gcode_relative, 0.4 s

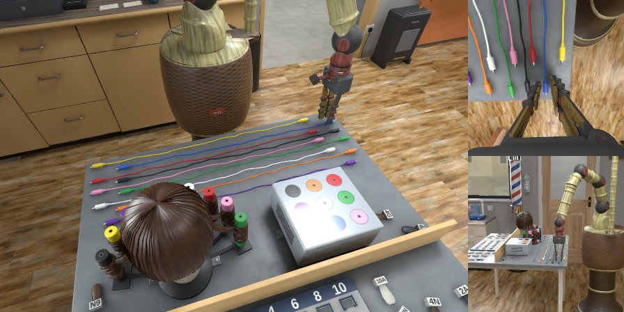R 365 374 41, 0 3 -100, -100 -5 0, 22. Base. Camera 1037 -115 674, -66 14 -74, 23 97 -2

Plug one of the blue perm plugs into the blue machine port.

G91 G1 X-0.4 Y0.6 Z-18.2 A-0.3 B0.2 C0.0 S0.4
